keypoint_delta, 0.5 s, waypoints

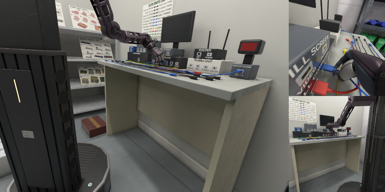R 133 53 957, 46 85 25, 48 0 -88, 0, tips 12 33 102, 14 46 104, 6 36 60, -8 34 54, -18 33 48. Base. Camera 939, 2 31 95, 100 -6 0

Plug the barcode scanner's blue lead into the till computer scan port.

R508498508498500505502500497t505528485i506472483m500500496r500500496l501501497 B500499500
